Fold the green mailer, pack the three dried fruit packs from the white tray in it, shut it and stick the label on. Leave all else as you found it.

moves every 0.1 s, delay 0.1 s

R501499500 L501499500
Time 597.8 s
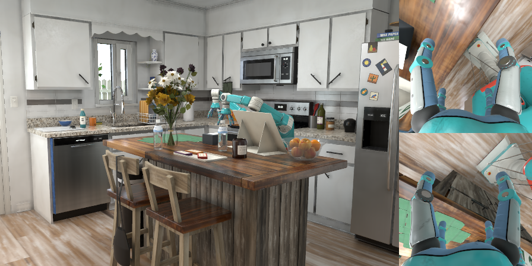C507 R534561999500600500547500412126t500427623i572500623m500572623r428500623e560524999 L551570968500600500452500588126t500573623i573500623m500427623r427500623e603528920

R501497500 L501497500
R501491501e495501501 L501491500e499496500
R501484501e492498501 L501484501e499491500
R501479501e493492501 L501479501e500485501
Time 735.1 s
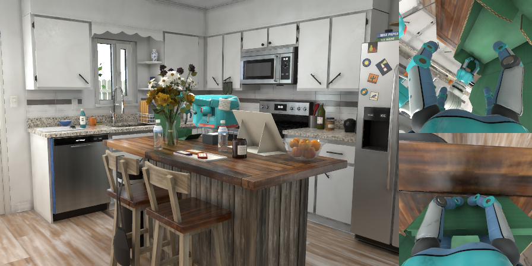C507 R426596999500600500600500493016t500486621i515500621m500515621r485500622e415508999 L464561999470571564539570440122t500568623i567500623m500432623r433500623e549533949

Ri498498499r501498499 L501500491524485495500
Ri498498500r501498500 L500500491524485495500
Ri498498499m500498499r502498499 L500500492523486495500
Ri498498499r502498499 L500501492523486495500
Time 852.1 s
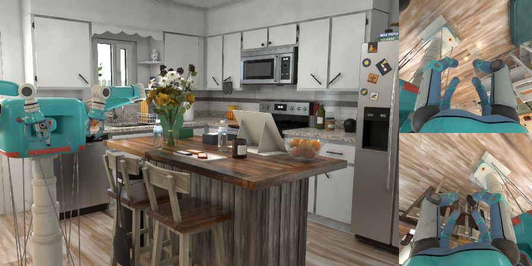C507 R326556636515598514452495588040t500473623i526500623m500527623r474500623e248495609 L374557676484598486581505442040t500527623i527500623m500473623r473500623e413506748

B559500501
B552500500
B544500498
B536501497
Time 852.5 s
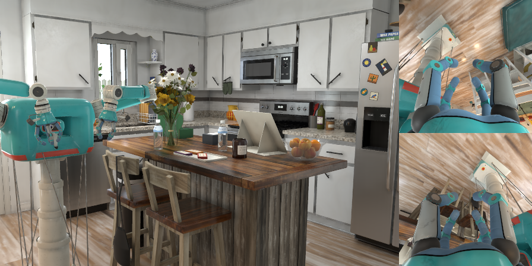C507 R344556620515598515450495587040t500473623i526500623m500527623r474500623e266495591 L390557661484598486583505444040t500527623i527500623m500473623r473500623e428506734

B526501496
B516501492
B508501492
B508501500
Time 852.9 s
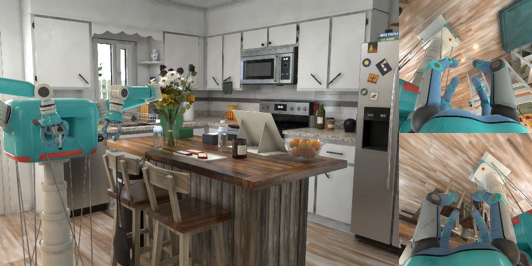C507 R349556615515598515450495587040t500473623i526500623m500527623r474500623e272495586 L396557655484598486583505444040t500527623i527500623m500473623r473500623e434506729

B517501512
B528501524
R505501498 B538501530
L502500499 B547501538
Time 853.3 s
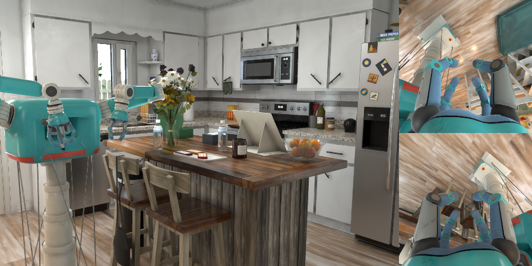C507 R368555609514598516443495582040t500473623i526500623m500527623r474500623e290495575 L411557654486598485588505452040t500527623i527500623m500473623r473500623e440506730

B555503543
B560504545
B564505546
B566506546
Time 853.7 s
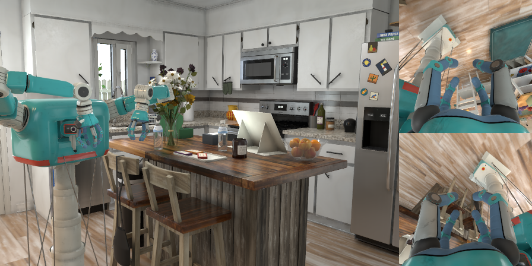C507 R399555603511598518431495572040t500473623i526500623m500527623r474500623e331495556 L434557654488598483594505466040t500527623i527500623m500473623r473500623e454506734

B566507542
B564508536
B560509529
B553510523
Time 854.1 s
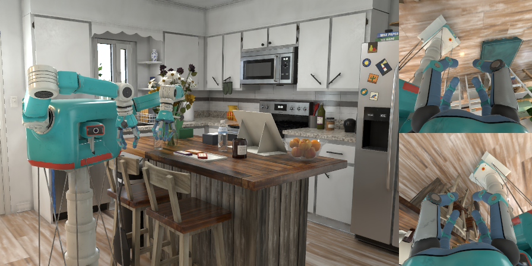C507 R436556602507598519419495559040t500473623i526500623m500527623r474500623e378495544 L462557658491598481598505483040t500527623i527500623m500473623r473500623e466506740

B545511515
B537512506
R496497501 B527513497
L497498500 B516514488
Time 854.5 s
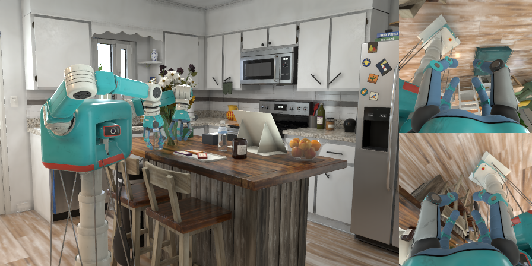C507 R457556603506598520414494551040t500473623i526500623m500527623r474500623e403495540 L477557661493598480600506492040t500527623i527500623m500473623r473500623e473506744

hold
hold
hold
hold
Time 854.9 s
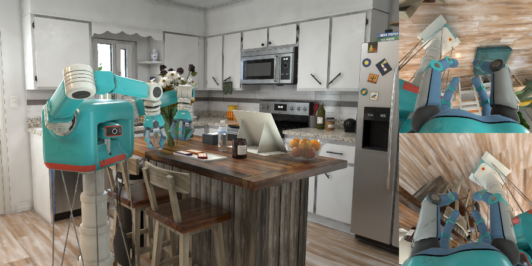C507 R455555600507598520416495554040t500473623i526500623m500527623r474500623e400495539 L477557658493598480599505489040t500527623i527500623m500473623r473500623e477506740

hold
hold
hold
hold
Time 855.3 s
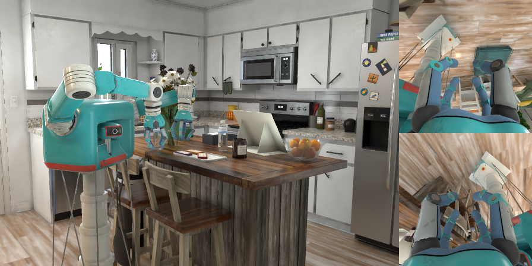C507 R455555600507598520416495554040t500473623i526500623m500527623r474500623e400495539 L477557658493598480599505489040t500527623i527500623m500473623r473500623e477506740

hold
L500499503t500501500i501500500m500499500r499500500 B500500500
L501499516501500500500t500510500i510500500m500490500r491500500
L502499532501500499500t500518500i518500500m500482500r482500500
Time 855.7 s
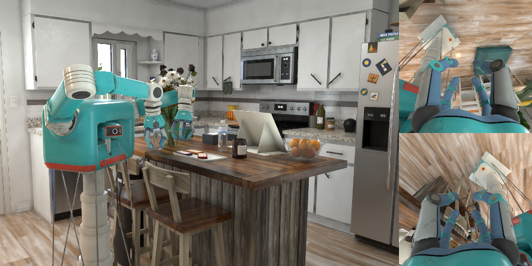C507 R454555600507598520416495554040t500473623i526500623m500527623r474500623e399495539 L477557662493598481599505488048t500531623i530500624m500470623r469500623e477506743

L505500543502500499500t500525500i525500500m500475500r475500500
L507501549503500499500t500523500i524500500m500476500r476500500
L506501551t500515500
L506501552502500499500i509500499
